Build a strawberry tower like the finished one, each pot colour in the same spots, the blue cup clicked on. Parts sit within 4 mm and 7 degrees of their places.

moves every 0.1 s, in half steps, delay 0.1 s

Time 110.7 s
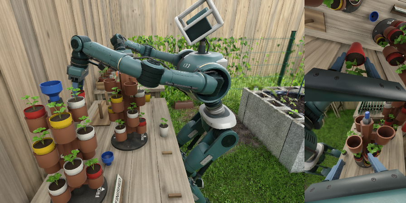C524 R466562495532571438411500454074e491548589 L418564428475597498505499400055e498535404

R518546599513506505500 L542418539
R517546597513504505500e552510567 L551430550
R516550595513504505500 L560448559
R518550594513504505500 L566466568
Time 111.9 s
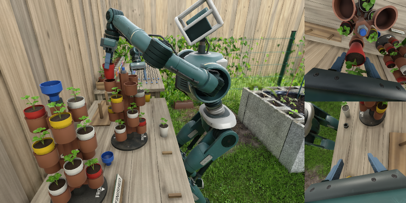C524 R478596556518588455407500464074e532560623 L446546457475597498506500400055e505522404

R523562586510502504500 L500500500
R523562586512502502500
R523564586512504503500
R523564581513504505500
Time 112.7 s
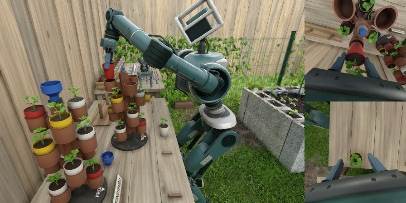C524 R486621587511595470405501469074e552562627 L446546457475597498506500400055e504522404

hold
hold
R498520501501500502500 L500518500
R498544501 L500536500497500499500
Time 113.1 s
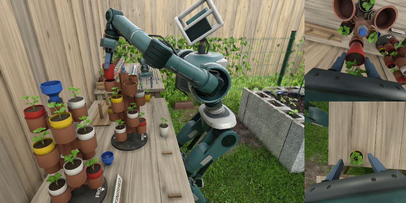C524 R486622588510595470405501469074e552562627 L446546457475597498505500400055e504523404

R500556500 L500548500
R500556500 L501548502
R500546500 L500544500
R499534498 L499536498
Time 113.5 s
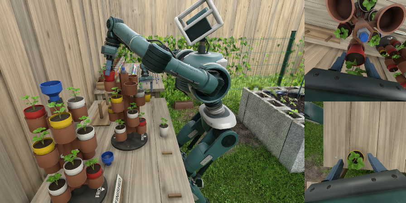C524 R486633588510595471405500469074e550563627 L446556457475597497505498400055e503527401

R500518500 L500520500
hold
hold
R500500500502500499479 L500500500
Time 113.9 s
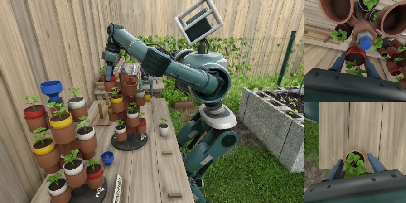C524 R486637588510595471405500469074e549563627 L446560457475597497505498400055e503529400

hold
hold
hold
hold
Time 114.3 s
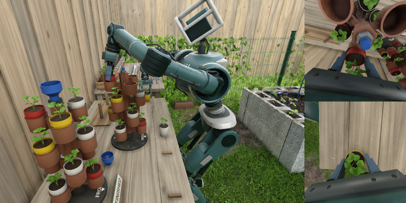C524 R486637588510595471405501469055e549563627 L446560457475597497505499400055e503529400

hold
R501476493 L500500500500500500517
R504450483
R509432459
R512426436 L502494499
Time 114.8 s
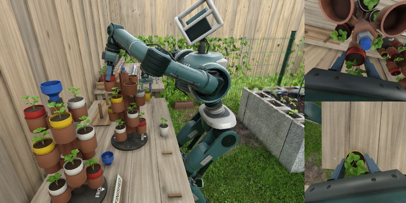C524 R487628583510595471405501469055e550562627 L446560457475597497505498400055e503529400

R516426424 L509466501
R516430419 L518436501502496499518
R517432417498502501500 L528422499501484493500e520448522
R519432416 L534422492502474488500e533430527
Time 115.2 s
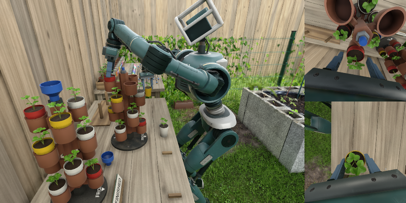C524 R490614568510595472405501469055e546562627 L449551457476597497508499400075e505522403

R520434418e450490491 L538432486501468487500e540432522
R519434416e438484487 L538448482503466486500e539444516
R516432415e429478482 L538464477503464488500e539456505
R516432415 L542476471505464487500e543464495
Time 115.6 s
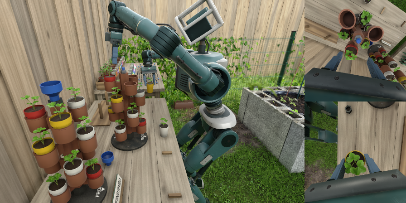C524 R494599550509595472405500470055e533559624 L457537454487599494532499405075e514510406

R520432418 L544486466505466487500e542472482
R520432418 L546494459506466489500e536488467
R518432419 L551502452508466488500e535502450
R516430419 L555510444508466488500
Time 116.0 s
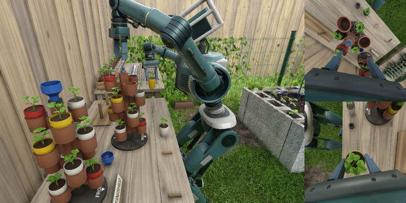C524 R499584533509596472405500470055e516551615 L467535446497600496556499417075e523507399

R516426419 L555518440507464491500
R517428421 L556524437508464492500
R514428420 L555528435509466492500
R511428419e457436425 L555532435509466492500e556536433
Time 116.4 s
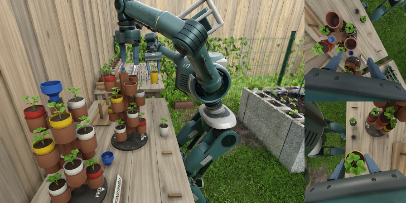C524 R502569515509596472405500470055e503538600 L479539433503600502576499435075e533512384

R504430416e466436419 L551536435508464492500e555542435
R497436416e470442415 L548538439508464494500e547554437
R486440410e473450410 L543540438510464493500e549564440
R478448407e478458407 L541542437510466493500e551566446
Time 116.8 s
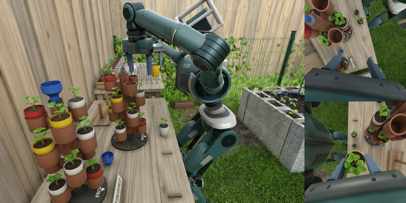C524 R503554497509596472405500470055e496525581 L490547419506599511590499457075e544524370

R469458407497498499500e482466406 L538544441511466495500e551570452
R460466406 L535544444512466497500
R454476407 L525540452512472497500
R448484407 L519530464509480496500
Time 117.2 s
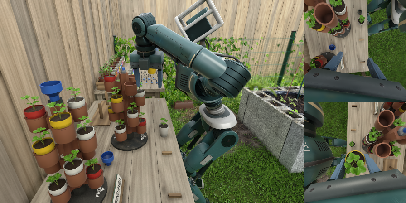C524 R496545477510595471405501469055e493519560 L498556407504598521598500481075e555539361

R444490409 L509516481506490498500
R441494408
R440500410
R437504414 L500500500
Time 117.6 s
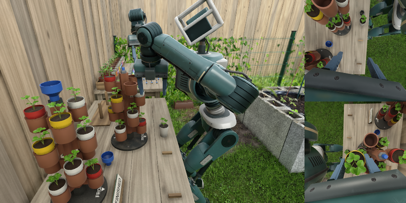C524 R484543456510595472405501469055e493519537 L500559403504597525599499488075e557543360

R446510429
R460512447
R476508473
hold
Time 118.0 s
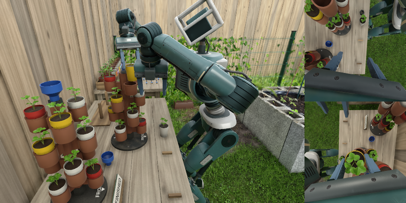C524 R475545442510595471405501469055e497522521 L500559403504597525599499488075e557543360

hold
hold
R497518499
R497536499501500502500
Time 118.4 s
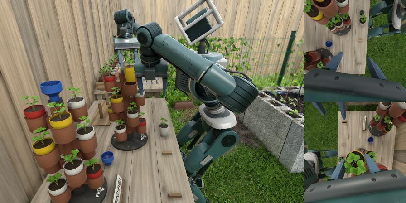C524 R474545442509595471405500469055e496523522 L500559403504597525599499488075e557543360

R496548502
R498548501
R500544500
R500536500
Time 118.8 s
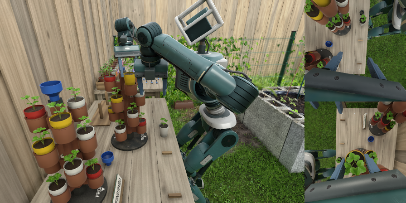C524 R474556442509595471405499469055e492527526 L500559403504597525599499488075e557543360

R500522500
hold
hold
hold
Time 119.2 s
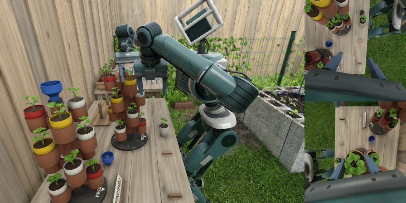C524 R474560442509595471405499469055e491528526 L500559403504597525599499488075e557543360

R500498500500500500517
hold
hold
hold
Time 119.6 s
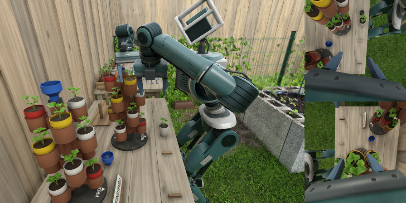C524 R474559442509595471405499469072e491528526 L500559403504597525599499488075e557543360

R499496503 L502504504
R498470510 L507524523
R496440521500500500488 L514548544500502500500
R506422534497500499500 L518566562502504499500
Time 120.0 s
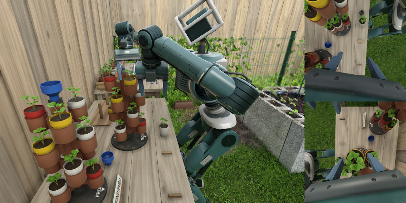C524 R473553444509595471405499469067e492525527 L502565408504597524599499487075e557545360

R517422549495498498500 L520576572506508500500
R536448565492498497500e497472580 L520576578512512497500
R555480574492498497500 L522576582516516497500
R563514578495498498500 L522572584520520496500
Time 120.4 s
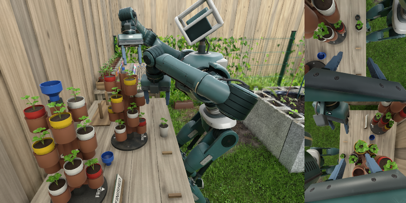C524 R480542457510594467405499468060e492520542 L506581424508595531598499479075e556548359

R563538573495498498500 L522574584519522494500
R556556565496498495500 L520572583517518495500
R549570564496496495500 L518574584516516496500
R542578558496496495500 L517574582511514495500
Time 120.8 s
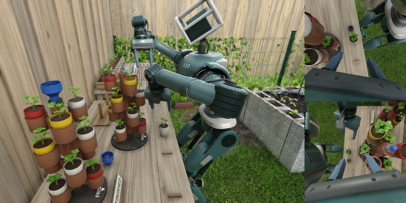C524 R492552472513592463406500466060e489526563 L510597442517590541594498465075e548546361

R536584554495496498500 L515574581509512496500e420488525
R532588550495496498500 L514576579508510499500e411494536
R528592545497496497500 L512576575506508500500
R525594539497496497500 L510568561502508499500
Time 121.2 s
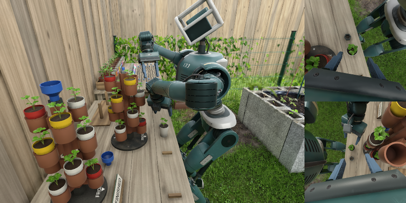C524 R499571483515590460407500464060e489537579 L514613459522587544590499457075e529544368

R524594537497496497500e509552553 L507554543500506500500
R523594534495496498500e513550551 L503530523
R522596532495498498500
R523598529497498497500 L498500501499500503500
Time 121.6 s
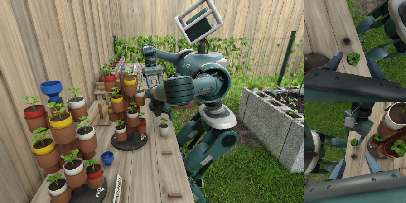C524 R504592491518589457408500462060e491549589 L515621465524587544589498455075e520545374

R524598527497498497500
R524596527497498499500
R529596527497498499500
R532596525e520550526
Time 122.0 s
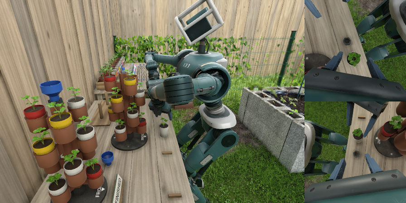C524 R510613497520587455408501460060e495562596 L515621465523587543589499454075e520544374

R534594525e519548520
R531576522e517540515
R525558518e514530513 L500502500
R515530509
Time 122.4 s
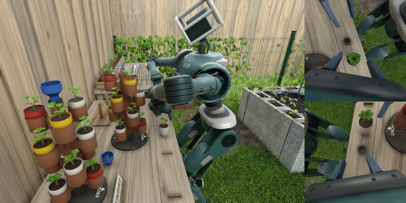C524 R517630501520587455408501460060e499571600 L515621465523587543589499454075e520544374

R503508503
hold
hold
hold
L500522500502500499500
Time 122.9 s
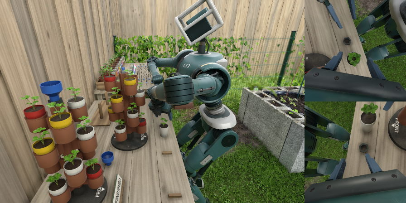C524 R517631502520587455408501460060e499571600 L515621465523587543589499454075e520544374

L500544500e490540498
L500556500
L500556500500500500500e486544504
L502546499e492540501
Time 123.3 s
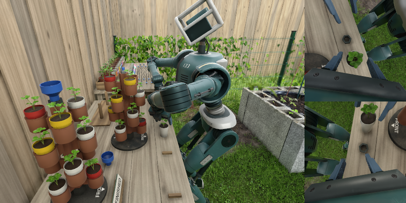C524 R517631502520587455408501460060e499571600 L515633466524587544589499454075e517553374

L500534500e494532502
L498518501500500500500e496516502
L500506500e498502501
hold
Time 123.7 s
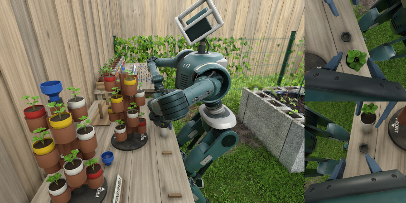C524 R517631502520587455408501460060e499571600 L515636466524587544589499454075e516557374

L500500500500500500479
hold
hold
hold
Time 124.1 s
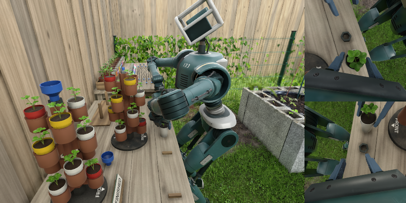C524 R517631502520587455408501460060e499571600 L515636466524587544589499454055e516557374

hold
L500500500500500500497
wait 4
L500472500
L501444497
L503418497500498500500
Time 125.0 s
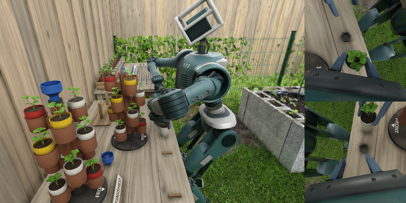C524 R517631502520587455408501460060e499571600 L515632465524587544589499454055e518554373

L502400495
L502390495500498500500e537456484
L502390495500496500500e538454486
L501390497500496500500e533460490
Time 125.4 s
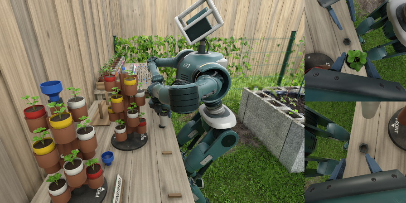C524 R517631502520587455408501460060e499571600 L515611464522587544590499456055e526545369

L497390499500496500500e526464495
R500500500 L493390503500496500500e518462501
L488392507501494497500e510460509
L483394511501492497500e504458514
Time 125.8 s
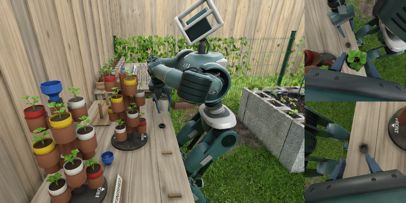C524 R517631502520587455408501460060e499571600 L514587464520587545591499459055e531537370

L476392515500490500500e498456520
L471396519500488500500e491454525
L462398523500488500500e487452531
L453406527500486500500e483452537
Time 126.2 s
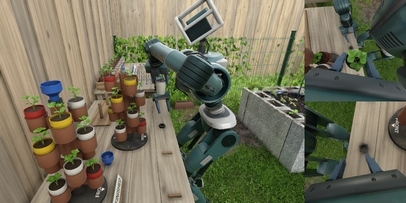C524 R517631502520587455408501460060e499571600 L508564467517587546594499467055e529527375

L442412527500482500500e480456541
L428424526500478500500e477460544
L414438523502476499500e476466545
L399462517500472500500
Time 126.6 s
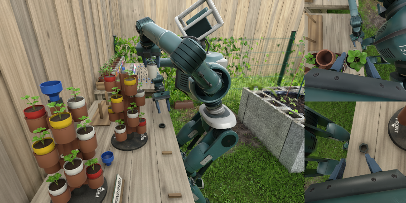C524 R517631502520587455408501460060e499571600 L495546473511587548598499481055e524518385

L395484509501470502500
L412506502501472502500
L436518499501476502500
L467514499
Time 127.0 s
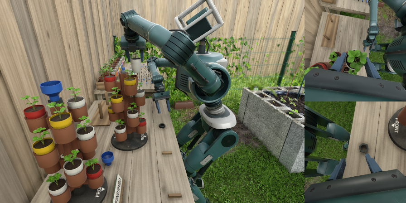C524 R517632502520587455408501460060e499571600 L475544475501587549600499501055e519517390

L488506498500496500500
hold
L502500499
hold
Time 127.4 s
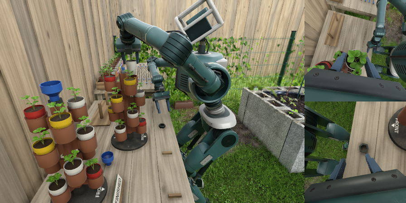C524 R517631502520587455408501460060e499571600 L472545474499587549600499505055e518517390

hold
L500518500
L500536500e502506490
L500548500
